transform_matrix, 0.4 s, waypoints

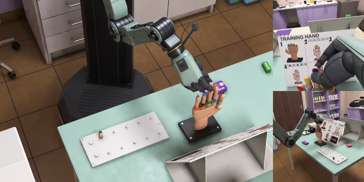R 520 497 284, -14 63 -76, 97 23 0, 3, tips 20 40 148, 21 71 150, 8 54 76, -13 51 68. Base. Camera 1562 367 1562, -60 -8 -79, -14 99 1
matrix: -0.175 0.974 -0.143 0.520 0.745 0.226 0.628 0.497 0.644 0.003 -0.765 0.284; gripper: 0.003; thumb: 0.020 0.040 0.148; index: 0.021 0.071 0.150; middle: 0.008 0.054 0.076; ring: -0.013 0.051 0.068
base: 0.000 0.000 0.000

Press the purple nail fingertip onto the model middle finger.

matrix: -0.175 0.974 -0.144 0.518 0.744 0.226 0.629 0.502 0.645 0.003 -0.764 0.271; gripper: 0.000; thumb: 0.022 0.051 0.145; index: 0.023 0.060 0.147
